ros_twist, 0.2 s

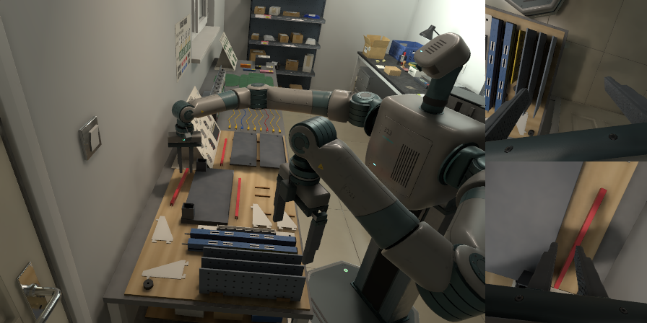R 686 -501 111, -1 1 -100, 97 -23 -1, 29. L 593 162 329, 0 0 -100, 0 100 0, 128. Base. Camera 941 606 861, -36 -77 -53, -92 38 7

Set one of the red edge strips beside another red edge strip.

right_twist: {linear: {x: 0.055, y: -0.060, z: -0.050}, angular: {x: 0.03, y: 0.03, z: -0.64}}
right_gripper: {position: 0.029}
left_twist: {linear: {x: 0.000, y: 0.000, z: 0.000}, angular: {x: 0.00, y: 0.00, z: 0.00}}
left_gripper: {position: 0.128}
cmd_vel: {linear: {x: 0.000, y: 0.000}, angular: {z: 0.00}}
